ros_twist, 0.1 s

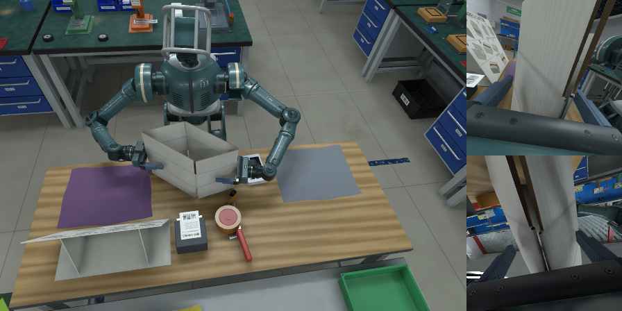R 407 -128 147, 14 99 0, -99 14 1, 110. L 487 112 149, -16 -99 0, -99 16 1, 110. Base. Camera 1208 51 1167, -61 10 -79, 9 99 5

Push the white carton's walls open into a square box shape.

right_twist: {linear: {x: -0.001, y: 0.015, z: 0.000}, angular: {x: 0.00, y: 0.00, z: 0.00}}
right_gripper: {position: 0.110}
left_twist: {linear: {x: 0.000, y: 0.000, z: 0.000}, angular: {x: -0.01, y: 0.01, z: 0.04}}
left_gripper: {position: 0.110}
cmd_vel: {linear: {x: 0.000, y: 0.000}, angular: {z: 0.00}}
